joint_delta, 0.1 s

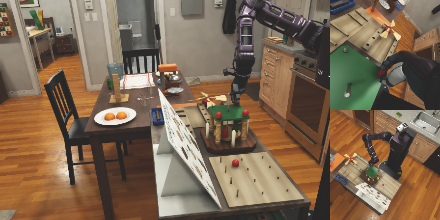R joints 124 21 -144 118 101 -65 172, 415 -142 165, 3 26 -97, -8 -96 -26, 17, tips 10 24 104, 21 51 105, 6 57 106, -9 36 47, -18 35 43. Torso joints 755. Base. Camera 792 913 617, -5 -91 -40, -100 8 -5

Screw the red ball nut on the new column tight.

R514481473502517530505486t508517495i498493498m499489496r500500500l500500500 B500500500
